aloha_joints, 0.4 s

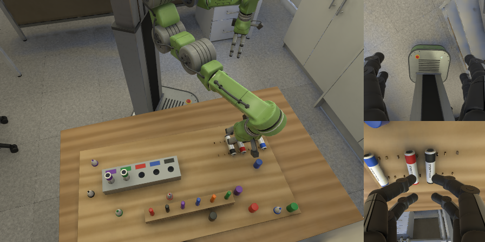R joints 40 20 67 12 122 155 -128, 458 -470 87, -14 28 -95, -91 -42 1, 24, tips 19 -20 146, 18 20 146, -18 20 147, -18 -20 147. L joints -24 -40 89 67 113 156 -132, 384 59 79, 0 0 -100, 0 -100 0, 126, tips 18 74 147, 18 -74 147, -18 -74 147, -18 74 147. Torso joints 658. Base. Camera 354 -933 831, -13 53 -84, 96 26 2
[-0.425, -0.699, 1.545, 1.173, 1.977, 2.717, -2.310, 1.00, 0.018, 0.074, 0.147, 0.018, -0.074, 0.147, -0.018, -0.074, 0.147, -0.018, 0.074, 0.147, 0.694, 0.353, 1.170, 0.206, 2.127, 2.711, -2.242, 0.19, 0.019, -0.020, 0.146, 0.018, 0.020, 0.146, -0.018, 0.020, 0.147, -0.018, -0.020, 0.147, 0.658, 0.000, 0.000, 0.000]

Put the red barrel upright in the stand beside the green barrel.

[-0.426, -0.703, 1.547, 1.175, 1.976, 2.718, -2.310, 1.00, 0.018, 0.074, 0.147, 0.018, -0.074, 0.147, -0.018, -0.074, 0.147, -0.018, 0.074, 0.147, 0.650, 0.438, 0.992, 0.257, 2.193, 2.656, -2.195, 0.20, 0.019, -0.020, 0.147, 0.018, 0.020, 0.146, -0.018, 0.020, 0.146, -0.018, -0.020, 0.146, 0.658, 0.000, 0.000, 0.001]
